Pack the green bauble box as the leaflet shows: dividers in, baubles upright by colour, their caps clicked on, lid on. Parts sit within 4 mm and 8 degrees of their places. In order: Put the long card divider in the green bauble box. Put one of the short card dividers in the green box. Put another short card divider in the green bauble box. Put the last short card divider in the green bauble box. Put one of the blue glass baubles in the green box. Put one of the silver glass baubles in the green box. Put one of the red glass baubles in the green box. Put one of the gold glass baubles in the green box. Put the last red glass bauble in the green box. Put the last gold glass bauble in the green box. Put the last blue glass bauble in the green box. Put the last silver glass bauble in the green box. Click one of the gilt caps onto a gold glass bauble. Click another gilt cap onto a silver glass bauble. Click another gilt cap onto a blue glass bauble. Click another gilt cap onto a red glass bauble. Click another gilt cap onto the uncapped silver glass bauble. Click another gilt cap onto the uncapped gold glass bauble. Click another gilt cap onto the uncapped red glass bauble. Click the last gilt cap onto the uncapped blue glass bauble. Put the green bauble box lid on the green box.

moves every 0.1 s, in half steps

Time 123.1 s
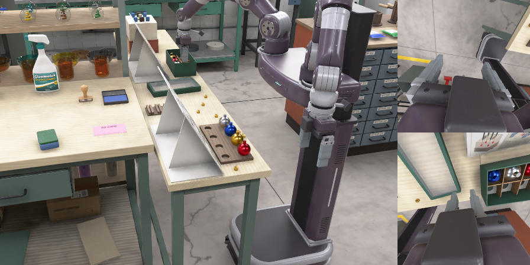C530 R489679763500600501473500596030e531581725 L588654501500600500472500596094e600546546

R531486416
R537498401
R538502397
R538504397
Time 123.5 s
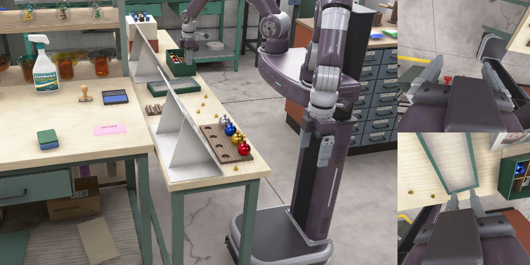C530 R495678744500600501473499596030e533569715 L588654501500600500472500596094e600546546

R538506397
R540506395
R540506395
R538506397
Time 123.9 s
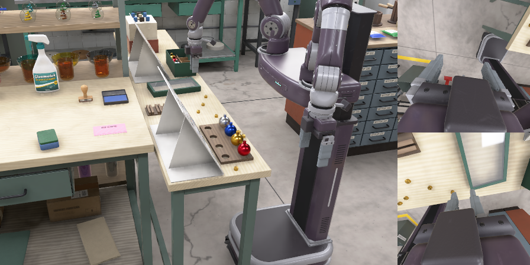C530 R503679721500600501473499596030e535562703 L588654501500600500472500596094e600546546

R537506398
R538506397
R538506397
R538506397
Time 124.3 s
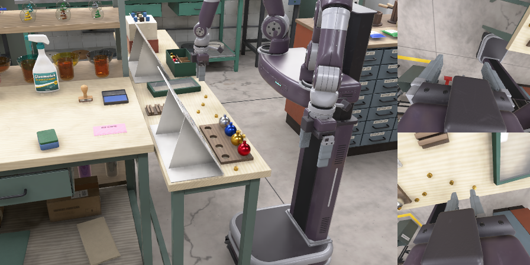C530 R510681699500600502473499596030e537559691 L588654501500600500472500596094e600546546

R538506397
R538506397
R537506395
R537506395
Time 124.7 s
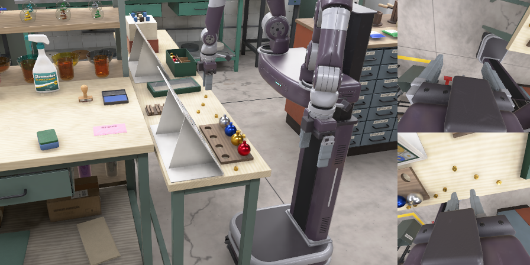C530 R518682677500600502473498596030e538558676 L588654500500600500472500596094e600546546

R538506397
R538506397
R538506397
R540506395
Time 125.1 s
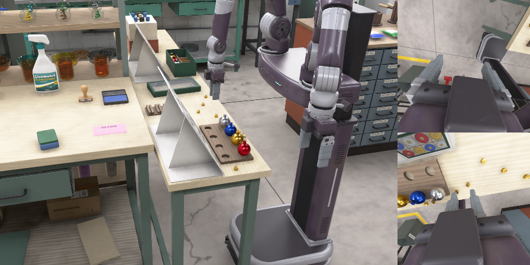C530 R525683655500600502473498596030e542558661 L588654500500600500472500596094e600546546

R540506395
R538504397
R539504394
R538506397496498498500
